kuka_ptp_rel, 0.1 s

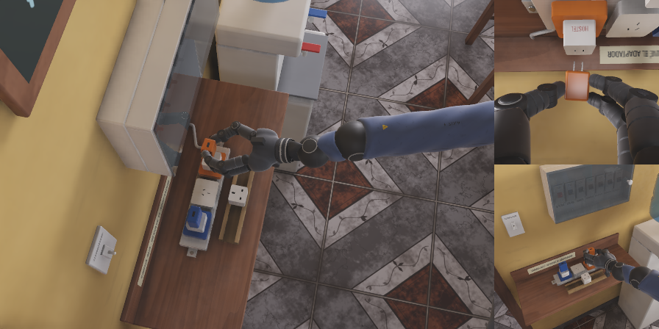R joints 108 74 -121 120 -7 -17 8, 851 -327 1014, 82 43 -37, -43 90 7, 30, tips 0 -26 175, 15 26 178, -15 26 178. Torso joints 618. Base. Camera 463 4 2210, 23 -27 -93, -78 -63 -1

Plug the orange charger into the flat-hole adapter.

PTP_REL {A1 -0.33, A2 0.00, A3 -0.10, A4 0.10, A5 0.76, A6 -0.18, A7 -1.25}
GRIP(15.0)
